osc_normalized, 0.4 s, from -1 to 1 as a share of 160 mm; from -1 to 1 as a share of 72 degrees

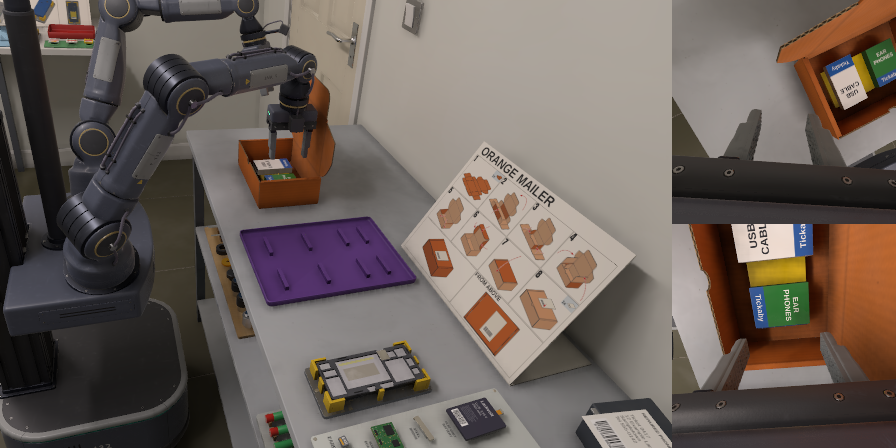R 508 -60 904, 0 4 -100, 100 0 0, 72. L 519 205 969, 24 -25 -94, -51 -85 10, 45. Base. Camera 128 -1185 1479, 36 76 -54, 93 -35 12

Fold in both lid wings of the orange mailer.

[0.072, -0.495, 0.334, 0.107, 0.001, -0.002, 0.10, 0.169, -0.028, 0.047, -0.099, -0.100, -0.374, 0.19, 0.000, 0.000, 0.000]
